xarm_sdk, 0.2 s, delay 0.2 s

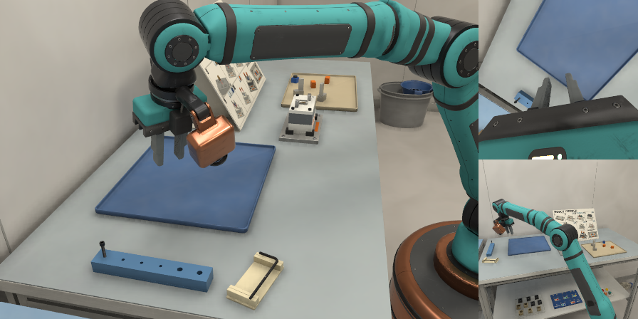R 671 639 132, 23 -13 -96, -47 -88 0, 30. Camera 254 1189 495, 39 -78 -48, -90 -44 -2
arm.set_servo_cartesian([670.6, 638.6, 132.3, 179.8, -15.2, -27.8])
arm.set_gripper_position(229)

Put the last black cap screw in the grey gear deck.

arm.set_servo_cartesian([687.6, 772.1, 106.4, 179.9, -19.4, 4.2])
